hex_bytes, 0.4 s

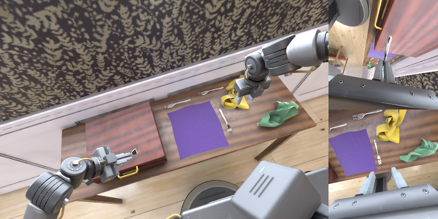R 232 639 386, 0 100 0, 97 0 25, 47. L -243 670 181, 55 73 40, -43 -16 89, 5. Base. Camera 883, -13 86 49, 99 15 0

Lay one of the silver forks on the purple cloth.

80080080080080080093776F80B87B80E781878FFF800800800
